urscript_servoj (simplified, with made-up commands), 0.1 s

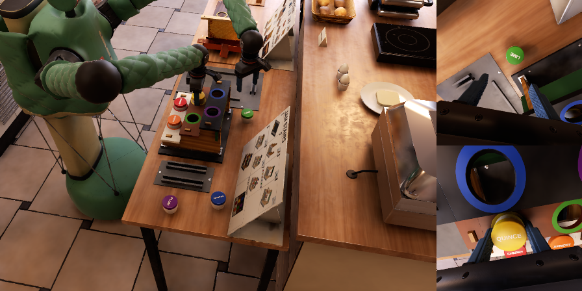R joints -49 143 54 125 113 -66 71, 602 -111 144, 0 1 -100, 4 -100 -1, 55. L joints 119 20 -116 93 117 -74 19, 796 -27 175, 0 0 -100, -69 -72 0, 75. Torso joints 521. Base. Camera 863 -1237 1150, -10 65 -75, 98 17 2
right: servoj([-0.8493, 2.4975, 0.9404, 2.1845, 1.9748, -1.1453, 1.2350])
right: rq_move(127)
left: servoj([2.0805, 0.3410, -2.0304, 1.6155, 2.0446, -1.2998, 0.3393])
left: rq_move(81)
set_torso([0.521])
set_base([0.000, 0.000, 0.0000])

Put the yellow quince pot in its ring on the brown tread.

right: servoj([-0.8520, 2.4980, 0.9386, 2.1850, 1.9723, -1.1429, 1.2359])
right: rq_move(100)
left: servoj([2.0258, 0.3096, -2.0229, 1.5854, 2.0079, -1.2836, 0.2061])
set_torso([0.522])
set_base([0.000, 0.000, 0.0002])
